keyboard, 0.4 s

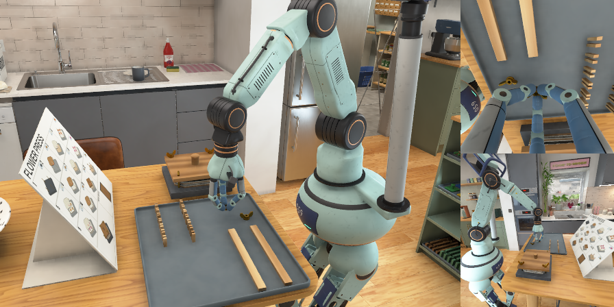R 0 540 885, 0 100 0, -94 0 34, 8, tips 0 -11 146, 8 4 146, -13 8 147. Base. Camera 1545, 1 40 91, 100 -2 0

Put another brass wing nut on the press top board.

> a67 r50 w68 q14 x8
